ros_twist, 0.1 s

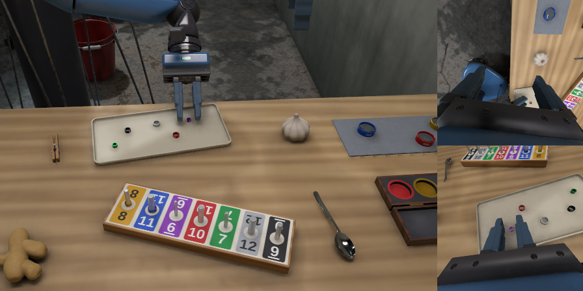R 439 -110 24, 50 -63 -59, -78 -62 0, 25. L 558 91 197, 8 -2 -100, 48 -87 6, 94. Camera 805 -637 546, -35 63 -69, 85 52 4

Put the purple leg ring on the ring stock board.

right_twist: {linear: {x: 0.000, y: 0.000, z: 0.000}, angular: {x: 0.00, y: 0.00, z: 0.00}}
right_gripper: {position: 0.000}
left_twist: {linear: {x: 0.000, y: 0.000, z: 0.000}, angular: {x: 0.00, y: 0.00, z: 0.00}}
left_gripper: {position: 0.094}
